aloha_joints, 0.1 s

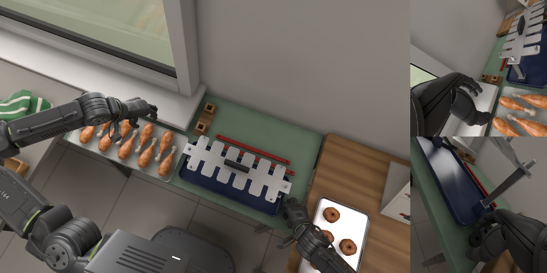R joints 85 81 -125 129 26 -32 56, 380 -266 775, 0 0 -100, 90 43 0, 42, tips 13 12 104, 20 66 106, 5 67 106, -9 34 56, -18 33 50. L joints 123 80 -123 126 86 -50 13, 446 259 967, 0 0 -100, -82 57 0, 42, tips 12 -12 104, 20 -66 106, 5 -67 105, -8 -34 56, -18 -33 51. Torso joints 671. Base. Camera 172 -74 1839, 32 15 -93, 39 -92 -2
[2.145, 1.396, -2.146, 2.203, 1.503, -0.869, 0.225, 0.52, 0.012, -0.012, 0.104, 0.020, -0.066, 0.106, 0.005, -0.067, 0.105, -0.008, -0.034, 0.056, -0.018, -0.033, 0.051, 1.475, 1.416, -2.185, 2.256, 0.449, -0.564, 0.986, 0.52, 0.013, 0.012, 0.104, 0.020, 0.066, 0.106, 0.005, 0.067, 0.106, -0.009, 0.034, 0.056, -0.018, 0.033, 0.050, 0.671, 0.000, 0.000, 0.000]

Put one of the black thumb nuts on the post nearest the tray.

[2.144, 1.395, -2.146, 2.203, 1.504, -0.869, 0.225, 0.51, 0.013, -0.012, 0.104, 0.020, -0.066, 0.105, 0.006, -0.067, 0.105, -0.008, -0.034, 0.055, -0.018, -0.033, 0.051, 1.476, 1.415, -2.185, 2.256, 0.450, -0.564, 0.985, 0.40, 0.013, 0.017, 0.104, 0.020, 0.061, 0.106, 0.005, 0.061, 0.106, -0.009, 0.034, 0.055, -0.018, 0.033, 0.049, 0.671, 0.000, 0.000, 0.000]
